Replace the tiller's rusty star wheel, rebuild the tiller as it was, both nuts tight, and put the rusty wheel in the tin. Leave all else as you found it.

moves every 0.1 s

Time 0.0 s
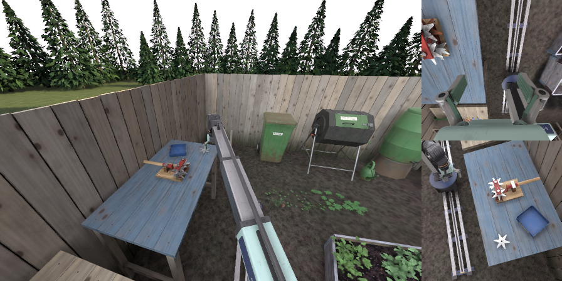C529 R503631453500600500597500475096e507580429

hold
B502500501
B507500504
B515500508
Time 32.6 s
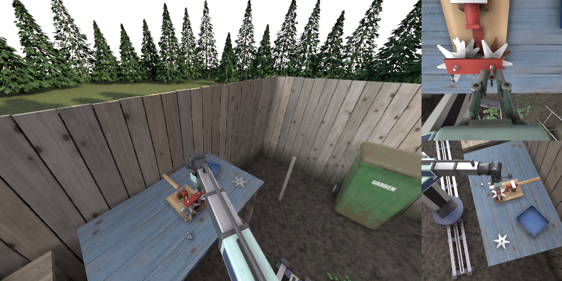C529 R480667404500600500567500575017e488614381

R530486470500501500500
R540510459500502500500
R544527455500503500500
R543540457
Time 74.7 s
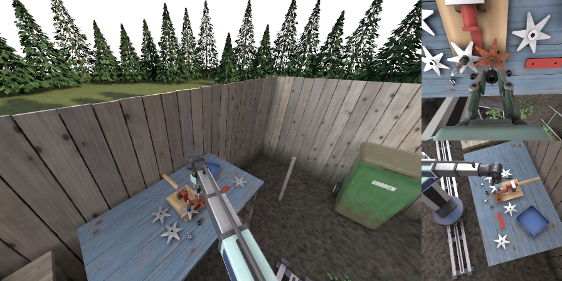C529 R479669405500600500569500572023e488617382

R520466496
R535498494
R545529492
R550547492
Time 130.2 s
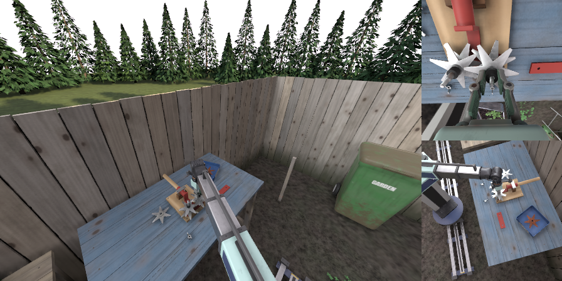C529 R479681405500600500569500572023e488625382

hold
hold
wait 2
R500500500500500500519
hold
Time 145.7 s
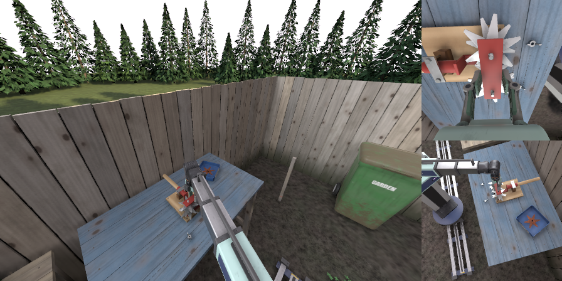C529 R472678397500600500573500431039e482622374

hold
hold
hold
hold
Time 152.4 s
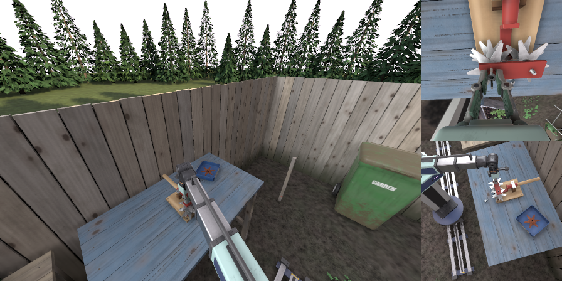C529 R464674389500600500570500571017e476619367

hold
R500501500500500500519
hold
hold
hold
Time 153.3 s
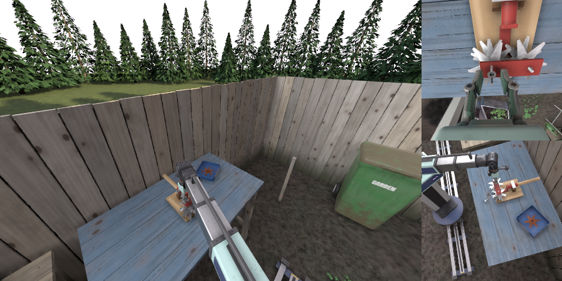C529 R464670389500600500570500571036e476616367

R488480497500500500464
R483495495
R481502495
R486503496
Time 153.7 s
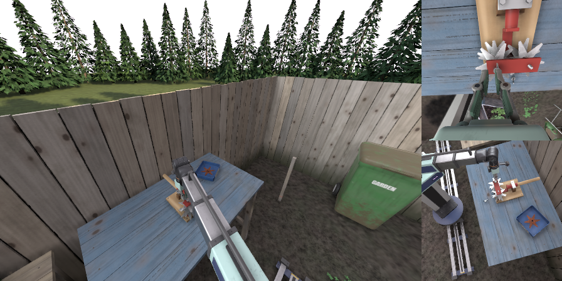C529 R460666388500600500570500571001e472612367

R492503498
R497511499
R499519500
R499519506499499500500
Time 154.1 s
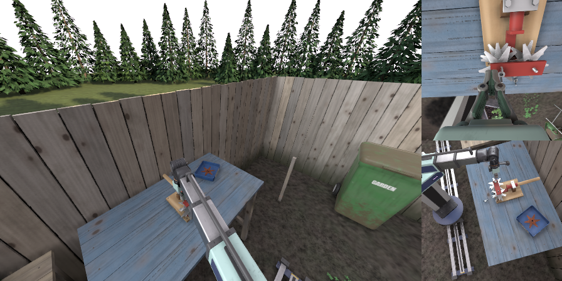C529 R458668388500600500570500571000e471614366

R500512513500497500500
R505505523500496500500
R512502528500495500500
R524501523500494500500
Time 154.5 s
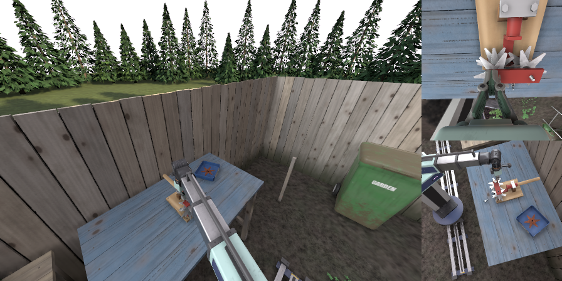C529 R459671393500600500568500573000e471617371

R534501514500494500500
R536500496500494500500
R533500480500494500500
R520500468500494500500
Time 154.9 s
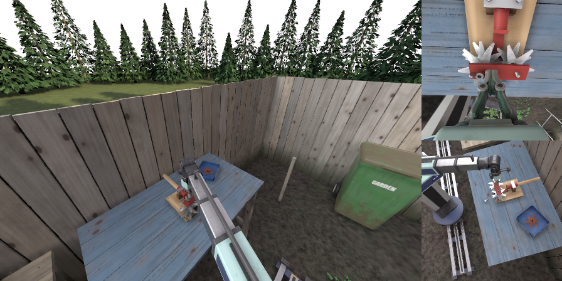C529 R469672394500600500563500578000e480617372

R506500462500494500500
R487500465500494500500
R473500472500493500500
R464500487500493500500
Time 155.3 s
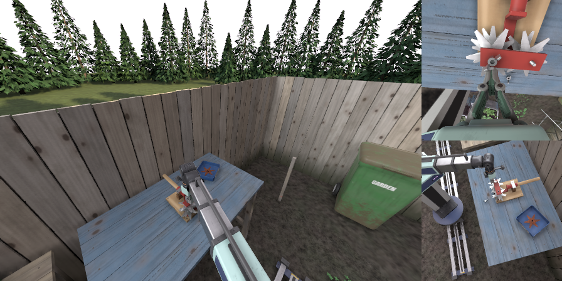C529 R468672384500600500558500582000e480617362

R461501504500493500500
R468501521500494500500
R478501533500494500500
R496501537500494500500
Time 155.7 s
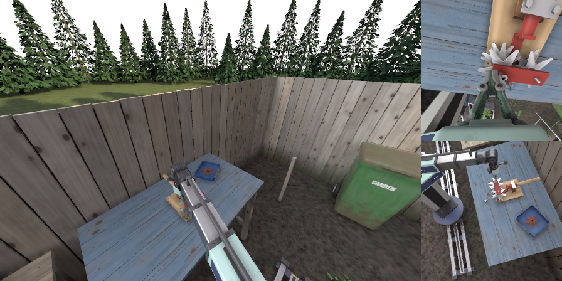C529 R458672387500600500552500585000e471617366

R512500536500494500500
R527500526500494500500
R536500514500494500500
R538500495500494500500
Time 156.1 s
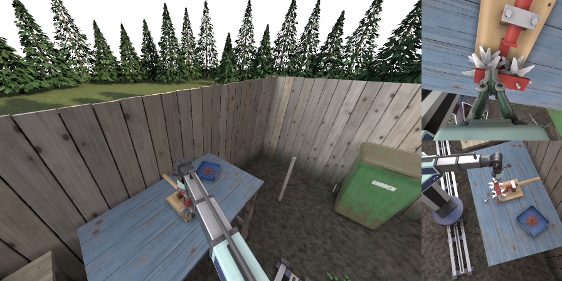C529 R463672396500600500546500589000e475617374

R533500480500494500500
R520500467500494500500
R505500462500494500500
R487500464500494500500
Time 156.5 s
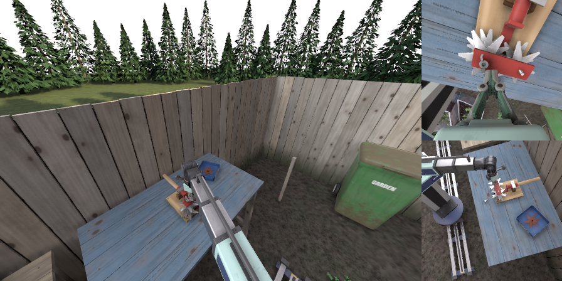C529 R471672389500600500541500591000e482617366

R474500472500494500500
R464501488500493500500
R462501505500493500500
R468501521499493500500
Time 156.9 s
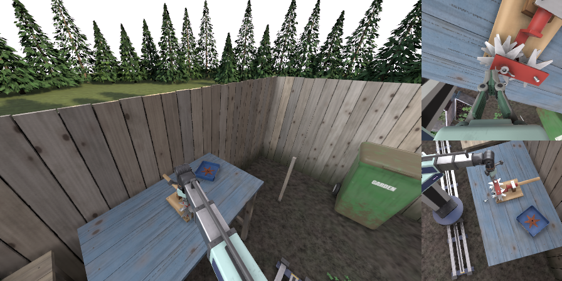C529 R462672383500600500534500594000e475618361

R478501532500494500500
R496501537500494500500
R512500536500494500500
R527500527500494500500
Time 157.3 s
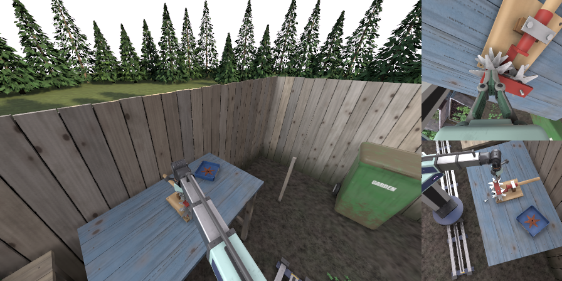C529 R458672393500600500528500596000e471618371

R536500513500494500500
R535500494500494500500
R529500481500494500500
R518500479
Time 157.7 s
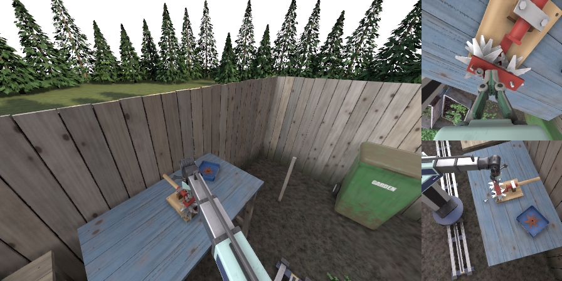C529 R468672394500600499522501598000e479618372

hold
hold
hold
hold
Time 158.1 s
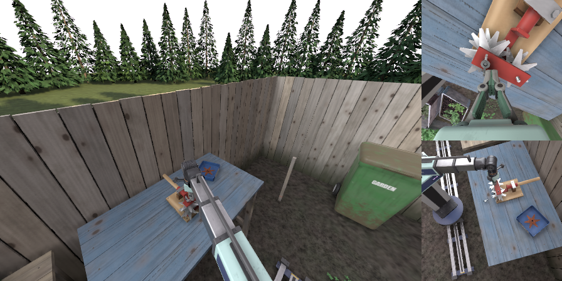C529 R471672391500600500520500598000e482618369

hold
R500500487500498500500
R497500475500496500500
R487500470500495500500
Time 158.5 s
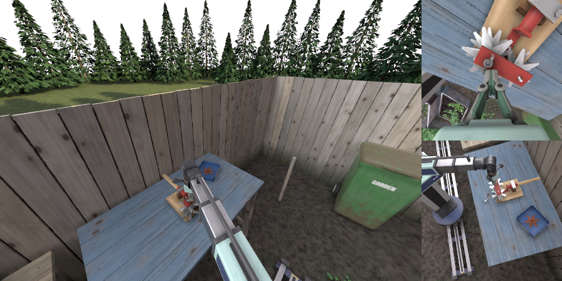C529 R471672388500600500518500598000e482618366

R475500474500494500500
R465501489500494500500
R462501505500494500500
R468501520500494500500
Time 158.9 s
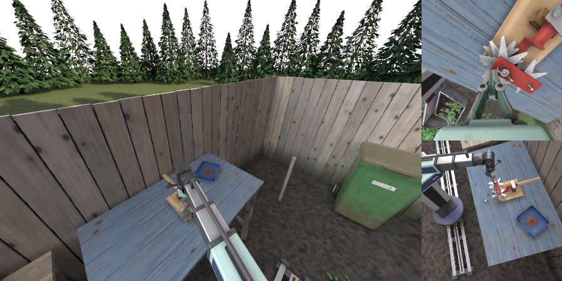C529 R462672383500600500512500599000e474618361

R479501533500494500500
R497500538500494500500
R512500537500494501500
R527500526500493500500
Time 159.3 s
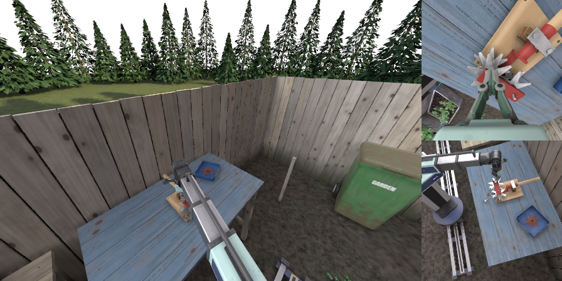C529 R458673393500600500506500600000e471618371

R537500512500493500500
R538500494500493500500
R533500480500494500500
R519500467500494500500
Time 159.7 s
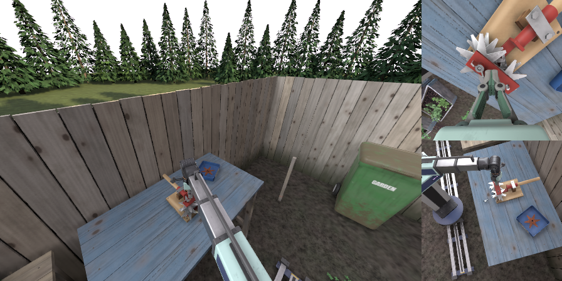C529 R469673394500600499499501600000e480618372

R504500461500494500500
R487500464500494500500
R473500473500494500500
R466501491500494500500
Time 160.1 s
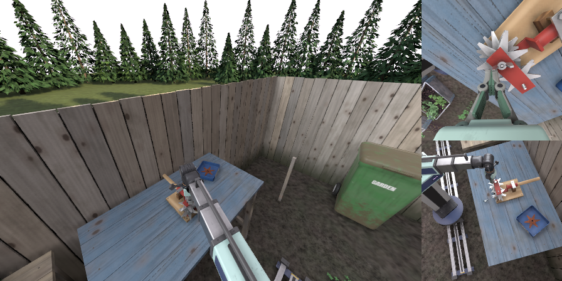C529 R468673384500600500492500600000e479618362

R466501506500494500500
R475501511
R486499509
R494490504
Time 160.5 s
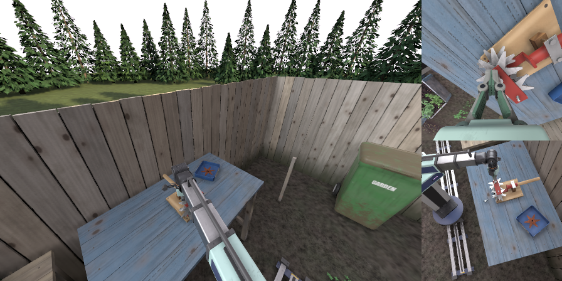C529 R459673385500600500487500599000e472618364

R500481503500499500536
R510483508
R519491514500500500500
R518498513
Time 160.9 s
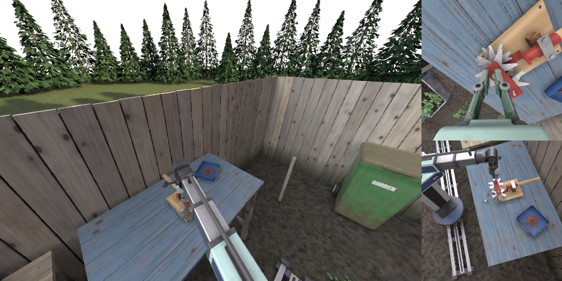C529 R461668387500600500486500599023e473614366

R512500509
hold
hold
hold
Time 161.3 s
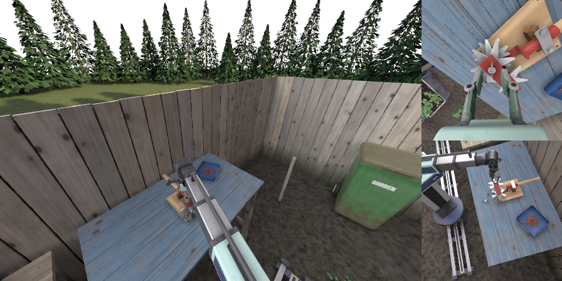C529 R464668389500600500487500599036e476614368

hold
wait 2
R500513500500504500500
R501524500500508500500
R501526500500508500500
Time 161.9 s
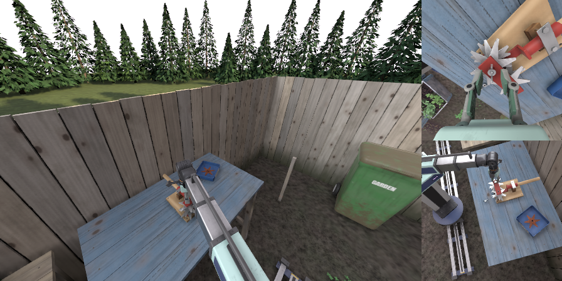C529 R464672389500600500491500600036e476617368

R500519500500505500464
R500509500
hold
hold
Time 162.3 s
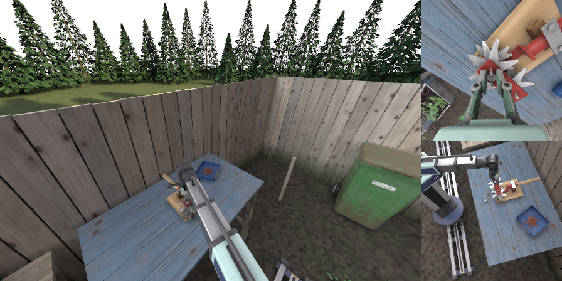C529 R464676389500600500494500600017e476620368

hold
hold
R500501500500504500500
R500501500500521500500
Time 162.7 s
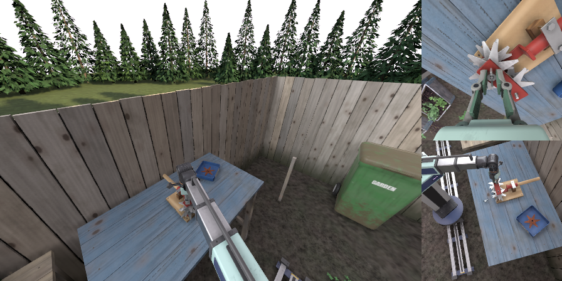C529 R464676389500600500496500600017e476621368

R500501500500541500500
R500501500500557500500
R500501500500566500500
R500501500500569500500
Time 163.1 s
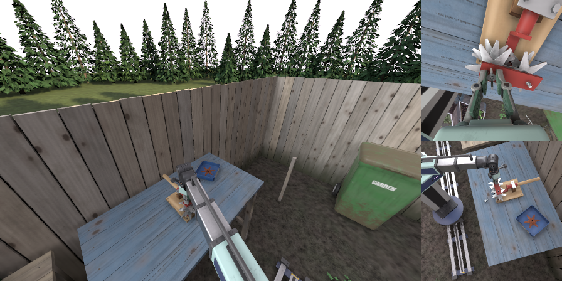C529 R464676389500600500551500586017e476620368

R500501500500570500500
R500501500500570500500
R500501500500571500500
R500501500500571500500
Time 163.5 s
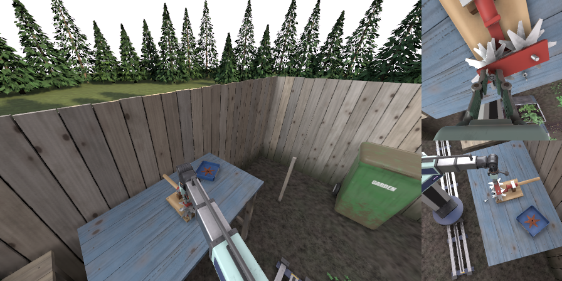C529 R464676389500600500596500529016e476621368

R500500500500569500500
R500500500499562500500
R500500500499552500500
R500500500499536500500
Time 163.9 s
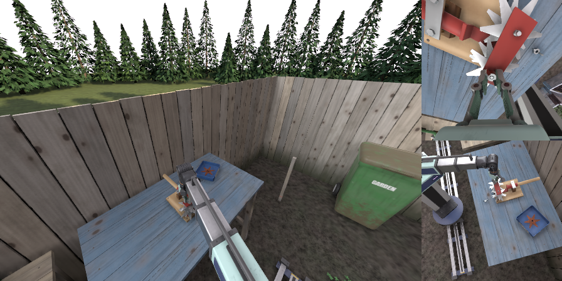C529 R464676389500600500595500470017e476621367

hold
hold
hold
hold
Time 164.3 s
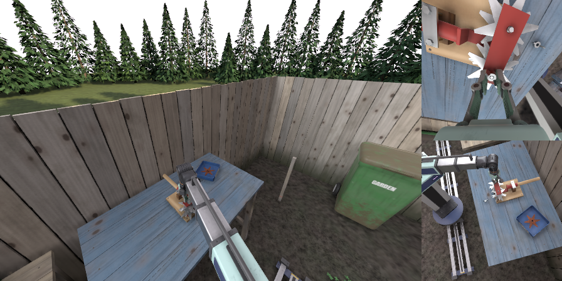C529 R464676389500600500592500461017e476621367

hold
R500500500500505500519
hold
hold
hold
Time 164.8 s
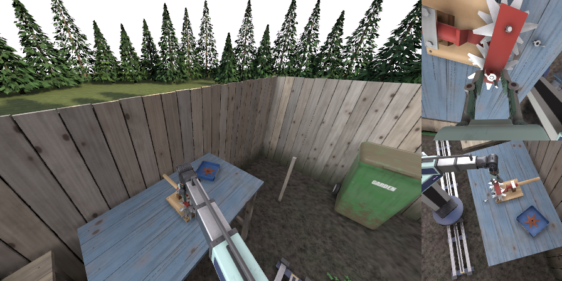C529 R464676389500600500591500458036e476621367

R500497500
R500480500
R501461500500499500500
R508451499500492500500
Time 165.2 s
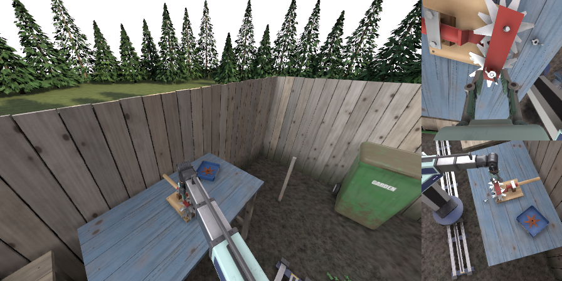C529 R464671389500600500590500457036e476617367

R518455497500482500500
R531479495500470500500
R542504493500460500500
R549525491500453500500
